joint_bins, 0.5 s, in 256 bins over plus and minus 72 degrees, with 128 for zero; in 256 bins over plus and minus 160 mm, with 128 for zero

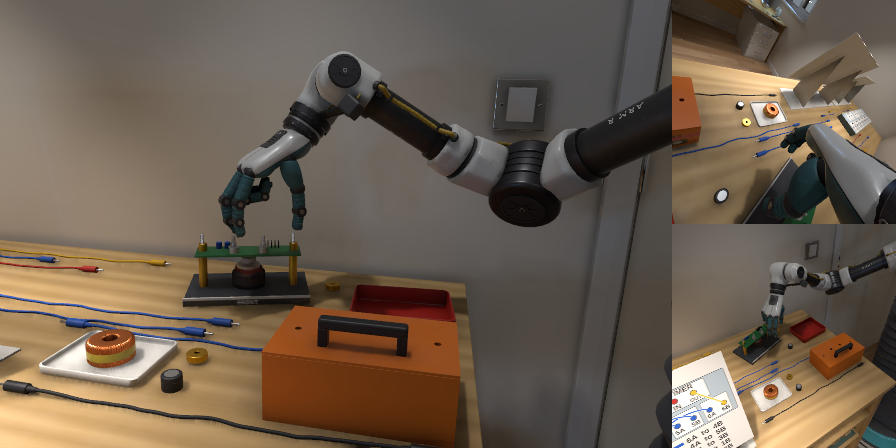R joints 32 49 92 64 -86 -19, 527 -450 965, 0 1 -100, 91 42 0, 74, tips 15 2 124, 23 91 126, 6 91 125, -10 40 66, -22 39 59. Torso joints 322. Base. Camera 454 262 1138, -4 -97 -23, -100 3 3

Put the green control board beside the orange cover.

149 120 92 105 136 126 196 128 128 128 128 128 128 128 128 128 128 128 128 128 128 128 128 128 128 128
